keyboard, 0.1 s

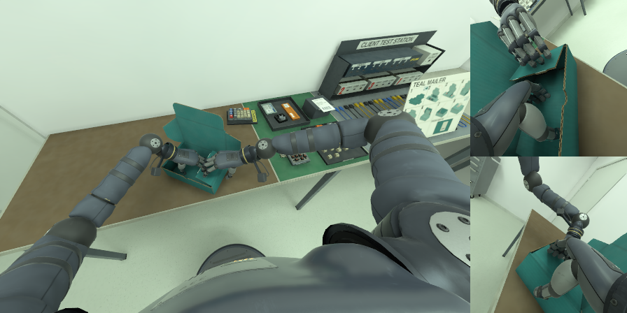R -73 545 306, -42 91 -3, -90 -42 -7, 79, tips 15 0 125, 21 94 126, 4 94 125, -12 95 121, -28 94 108. L -184 608 361, 1 100 2, -99 1 -15, 69, tips 15 -4 125, 21 -89 125, 4 -89 125, -13 -89 121, -28 -91 109. Base. Head -15 54. Camera 1427, 0 81 59, 100 0 0

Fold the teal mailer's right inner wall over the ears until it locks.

R> r3 s1 l3 x1 L> x15
